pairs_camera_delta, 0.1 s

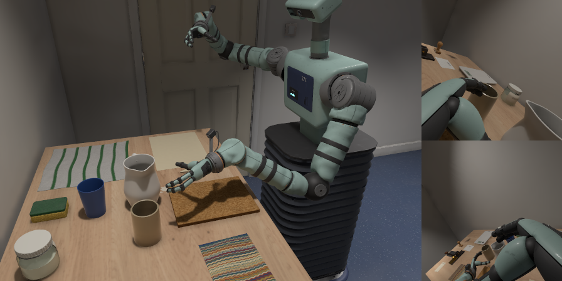R -26 -358 1145, 48 65 -58, -86 23 -45, 81, tips 13 -10 103, 18 89 104, 3 90 105. L -111 100 910, -96 19 20, 10 -44 89, 81, tips 13 23 96, 18 -101 97, 3 -102 98. Camera 624, 0 -89 -45

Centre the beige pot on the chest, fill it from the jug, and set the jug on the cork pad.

R: position x=+0 y=+0 z=+0 rotation rx=+0.0 ry=+0.0 rz=+0.1 | L: position x=-5 y=-8 z=+26 rotation rx=+0.9 ry=-5.4 rz=+2.9 thumb thumb_x=+0 thumb_y=+0 thumb_z=+0 index index_x=+0 index_y=+0 index_z=-1
